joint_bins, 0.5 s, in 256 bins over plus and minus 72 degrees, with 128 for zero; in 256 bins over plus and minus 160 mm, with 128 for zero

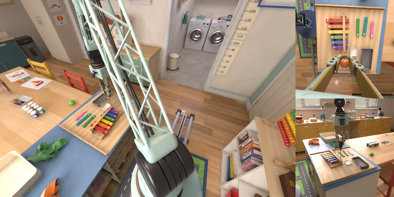R joints 31 39 109 0 32 65, 653 -381 1008, 1 -1 -100, 99 -12 1, 32. Torso joints 214. Camera 16 137 1648, 32 -65 -69, -90 -44 0

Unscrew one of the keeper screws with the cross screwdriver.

128 128 128 129 128 51 1 128
